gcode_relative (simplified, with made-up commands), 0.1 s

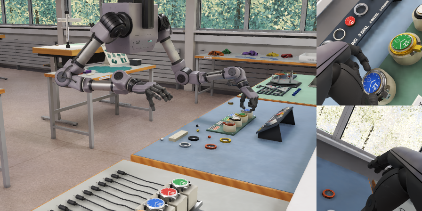R 363 -300 190, 61 13 -78, 79 -16 59, 96, tips 15 -12 123, 26 105 124, 5 106 125, -16 106 122, -40 102 103. L 578 312 45, 0 0 -100, -92 40 0, 26, tips 15 -18 109, 23 -74 109, 5 -44 74, -11 -40 66, -27 -38 59. Base. Camera 1129 -1619 563, -49 83 -24, 86 51 1

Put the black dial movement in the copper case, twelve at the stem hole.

T2 G91 G1 X0.0 Y0.0 Z2.8 A0.0 B0.0 C0.0 S26.0
